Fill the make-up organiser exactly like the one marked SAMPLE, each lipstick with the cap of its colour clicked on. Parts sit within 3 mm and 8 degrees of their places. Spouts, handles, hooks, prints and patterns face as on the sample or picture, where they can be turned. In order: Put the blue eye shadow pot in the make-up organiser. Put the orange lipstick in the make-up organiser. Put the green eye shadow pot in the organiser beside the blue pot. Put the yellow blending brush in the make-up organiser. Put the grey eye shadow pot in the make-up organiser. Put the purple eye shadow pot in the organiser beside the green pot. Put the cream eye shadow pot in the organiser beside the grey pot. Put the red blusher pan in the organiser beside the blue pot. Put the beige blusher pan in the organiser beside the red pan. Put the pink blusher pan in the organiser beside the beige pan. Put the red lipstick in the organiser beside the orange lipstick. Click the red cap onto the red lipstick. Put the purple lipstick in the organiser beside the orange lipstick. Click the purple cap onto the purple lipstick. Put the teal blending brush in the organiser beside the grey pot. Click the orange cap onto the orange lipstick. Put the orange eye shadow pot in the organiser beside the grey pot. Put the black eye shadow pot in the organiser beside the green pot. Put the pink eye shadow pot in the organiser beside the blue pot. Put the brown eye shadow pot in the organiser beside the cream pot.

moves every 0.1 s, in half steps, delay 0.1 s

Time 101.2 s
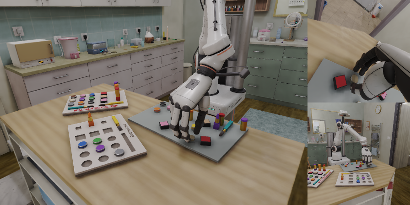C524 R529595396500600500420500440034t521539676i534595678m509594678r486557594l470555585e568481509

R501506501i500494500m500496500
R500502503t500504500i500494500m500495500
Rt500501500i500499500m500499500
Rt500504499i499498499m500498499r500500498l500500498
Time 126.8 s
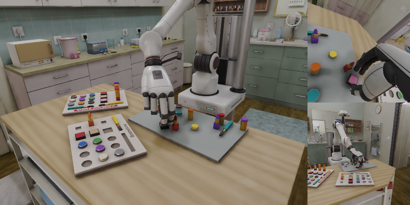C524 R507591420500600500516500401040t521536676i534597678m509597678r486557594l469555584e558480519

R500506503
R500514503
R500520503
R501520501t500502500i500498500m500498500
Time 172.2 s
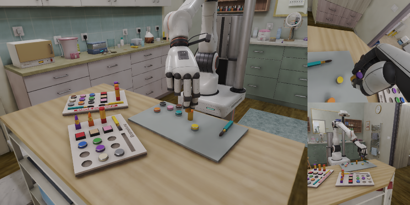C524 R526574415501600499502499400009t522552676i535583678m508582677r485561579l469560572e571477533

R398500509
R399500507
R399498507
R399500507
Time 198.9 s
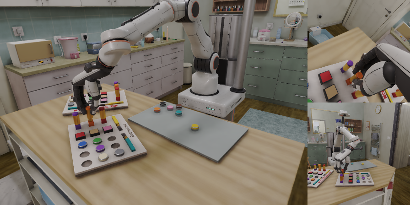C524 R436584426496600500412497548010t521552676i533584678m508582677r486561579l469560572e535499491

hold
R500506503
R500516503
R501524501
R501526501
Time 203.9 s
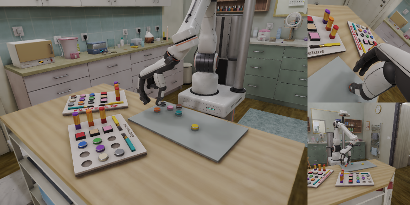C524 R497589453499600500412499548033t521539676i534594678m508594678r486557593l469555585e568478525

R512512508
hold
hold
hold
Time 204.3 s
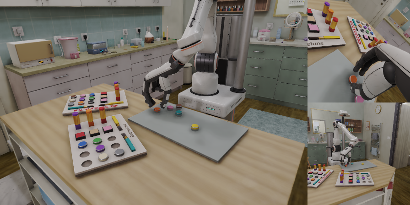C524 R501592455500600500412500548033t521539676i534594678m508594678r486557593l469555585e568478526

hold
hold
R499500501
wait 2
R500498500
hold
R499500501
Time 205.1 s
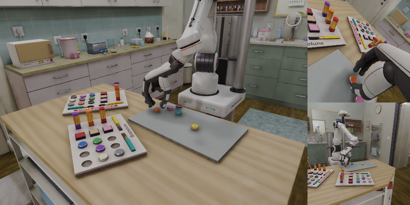C524 R501592454500600500412500548033t521539676i534594678m508594678r486557593l469555585e568478525

R500506503
R501514501
R501518501
R500520500t500502500i499498500m500498500
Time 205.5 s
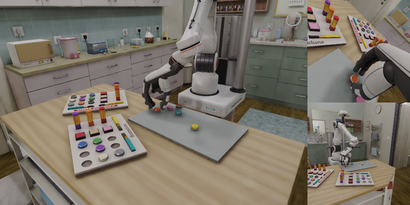C524 R501594454500600501412500548033t521539676i534594678m508594678r486557593l469555585e568478525

R500514503t500505500i499495500m500492500
R500508503m500496500
Rt500504500i500495500m500496500
Rt500499500i500495500m501500500
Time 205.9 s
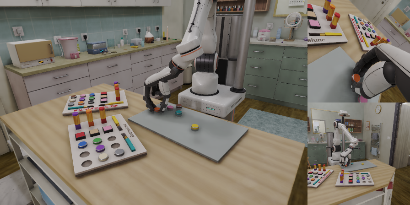C524 R501597454500600500412500548025t521543677i533589678m508589678r486557593l469555585e567478523

Rt500502500i500499500m500499500
Rt501507498i500498499m500497499r500500497l501501497
Rt501512497i499497498m500496498r500500496l501501496
Rr500500496
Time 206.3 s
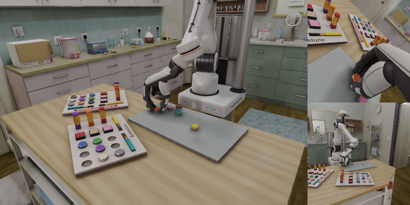C524 R501597454500600500412500548023t521544676i534588678m509588678r486557592l470556583e567478523

R500498500t501510497i499494498m500495498r500500496l501501496
R500490500r500500496
R497478497t501510498r500501496l501501497
R489466485r500501496l500501497
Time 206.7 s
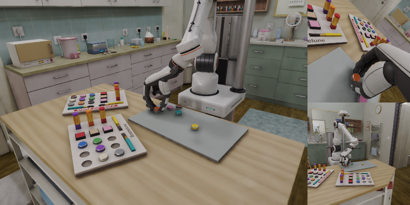C524 R501596454500600500412500548022t522545676i534588678m509588677r486557587l470557578e567478523

R479462468
R466472442r500501496l500501497
R455486423t501511497m500494499l500501497
R449496414t501512497r499501497
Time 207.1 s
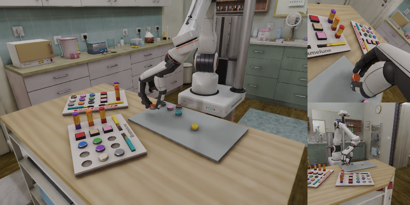C524 R496589444501600501412500548022t521545676i534588678m509588677r486558582l470558574e565479519

R447500408499500501500r499502498l500501498
R447500408
R447498408
R448498409
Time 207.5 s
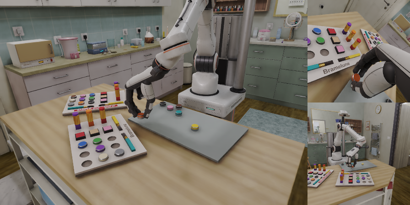C524 R484589424501600501413500549022t522545676i534588678m509587678r486560580l469560572e557486501

R447500408
R447502408
R448506409
R453514421
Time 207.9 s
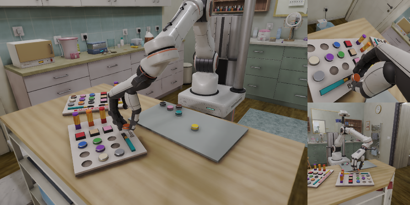C524 R472589403501600502412500548022t522545676i534588678m509587678r486560580l469560572e548499483

R461520436
R474518459
R487510479
R495502491
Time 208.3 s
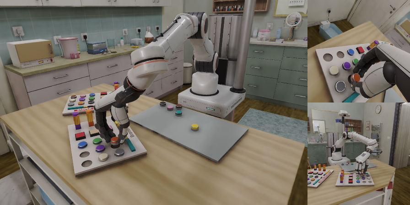C524 R465594391501600501412500548022t522545676i534588678m509588678r486560580l469560572e541514471

hold
hold
hold
hold
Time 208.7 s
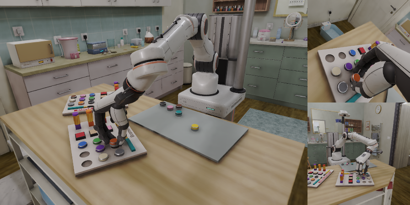C524 R465594390500600500412500548022t522545676i534588678m509588678r486560580l469560572e541515470

Ri499494499m499494497r500501499
R501496504
hold
hold
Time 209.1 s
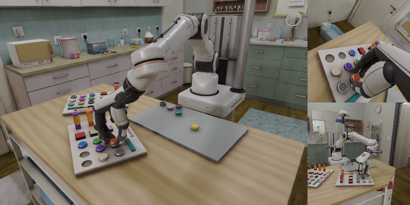C524 R465594390500600500412500548021t522545676i534588678m509587678r486561579l469560572e541515470

hold
R501502504
R503504503
R503504503
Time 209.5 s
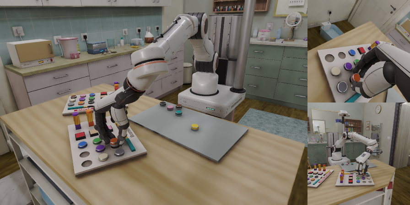C524 R465594390500600500412500548021t522545676i534588678m508587678r486561579l469560572e541514471

R501506501
R500504503
R500504503t501509498i499496499m500496499
Rt500503499i500499499m500499499
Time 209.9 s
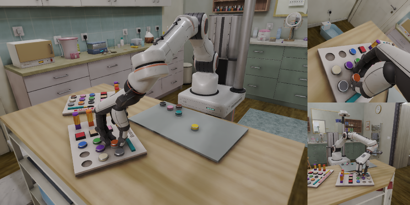C524 R465596390500600500412500548021t522545676i534588678m508587678r486561579l469560572e541514470

R500500503t500499500i500501500m500501500
Ri500501500m500501500
Rt500498500i500502500m500502500
Rt500497500i500502500m500502500
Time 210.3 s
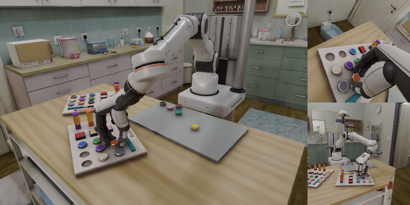C524 R465596390500600500412500548024t521544676i534590678m508589678r486561579l469560572e541514470

Rt500495500i500503500m500503500
R501492501
R503486506t500495501
R508478517t500499500r500498503l501498503
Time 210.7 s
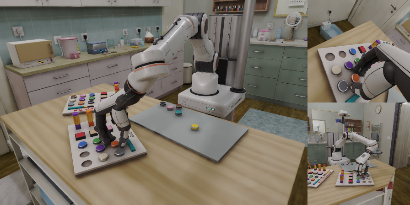C524 R465595390500600500412500548032t521540676i534593678m509592678r486561579l469560572e541514470

R517476533i500501500m500502500r500499505l500498505
R528482555500498500500r500496507l501497508
R539492573r500498509l501498507
R545498586500498500500l500500504
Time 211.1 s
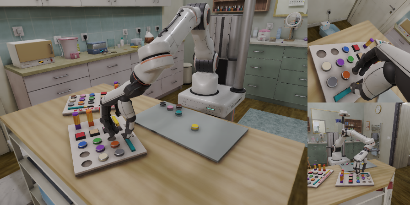C524 R470592399500600500412500547033t521539676i534594678m509594678r486557586l469556579e545506477

R548498589r500501505l500500502
R547498592501498499500r500500503l501500502
R547498592501496499500l501500502
R547498592l501500502
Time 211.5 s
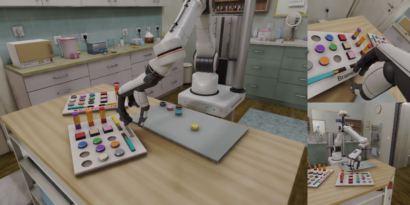C524 R480592418500600499411500545033t521539676i534594678m509594678r486557593l470556583e552491493

R549498593r500500501l500499502
R549498593503498497500
R549498590
R548498589503498500500
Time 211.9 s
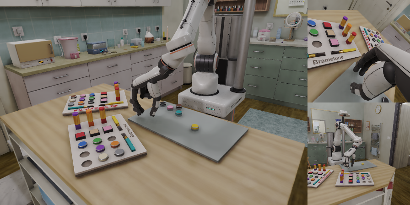C524 R491592438500600499410501543033t521539676i534594678m509594678r486557594l469555585e561482510

R549498590503496500500
R549498590
R546498590501498499500
R541498579
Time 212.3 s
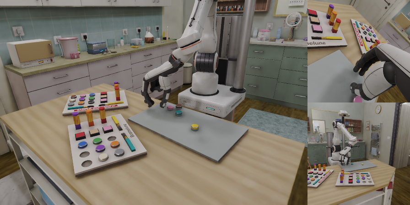C524 R502592458499600499409500541033t521539676i534594678m509594678r486557594l469555585e570478529

R532498563503498497500
R519500539
R510500520
R504498507
